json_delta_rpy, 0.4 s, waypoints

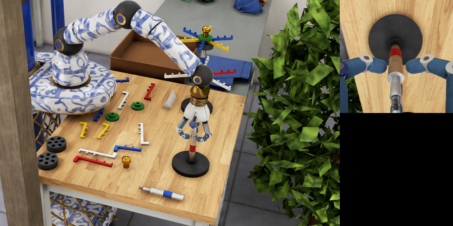R 613 -167 128, -1 -1 -100, -88 47 1, 31, tips 0 -23 133, 20 12 133, -21 12 133. Base. Camera 830 -1543 1132, -18 82 -55, 96 27 7

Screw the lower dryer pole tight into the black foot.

{"arm": {"position": {"x": 0.4, "y": -0.1, "z": -0.4}, "rotation": {"roll": 0.0, "pitch": -0.1, "yaw": 3.3}, "grip": 0.21, "thumb": {"thumb_x": 0.0, "thumb_y": 2.5, "thumb_z": 0.0}, "index": {"index_x": -2.0, "index_y": -1.0, "index_z": 0.0}, "middle": {"middle_x": 2.6, "middle_y": -1.6, "middle_z": -0.1}}, "base": {"forward": 0.2, "left": 0.0, "turn_left": 0.0}}
